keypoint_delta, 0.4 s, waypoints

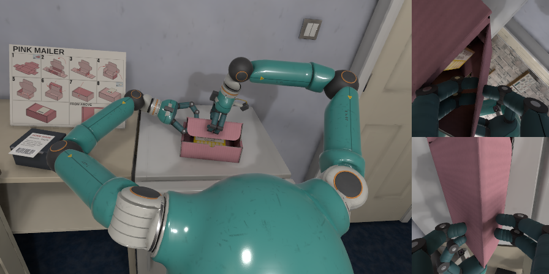R 73 495 829, -25 95 20, -1 21 -98, 39, tips 0 -28 130, 12 29 131, -12 27 130. L 28 511 863, 96 28 2, 19 -70 68, 4, tips 0 11 130, 12 -9 132, -12 -11 128. Base. Camera 627, 6 55 83, 99 -11 0

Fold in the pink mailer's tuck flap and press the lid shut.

R501506515500508486500499475t500500500i500503502m500499500 L501499499499505496500498502t500489493i500512492m500510494 B500500500
